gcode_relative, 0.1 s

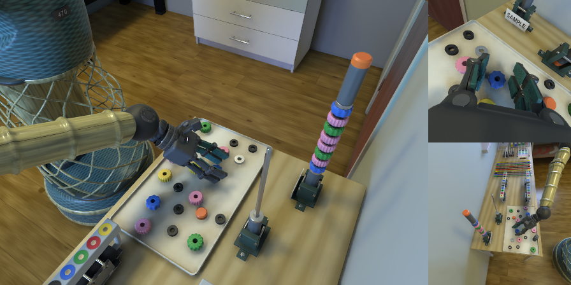R 767 -108 38, 70 31 -64, 40 -92 0, 51. Camera 995 -513 663, -33 57 -75, 87 49 -2

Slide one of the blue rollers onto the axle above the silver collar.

G91 G1 X-0.2 Y0.4 Z-0.2 A0.1 B0.1 C0.0 S29.2
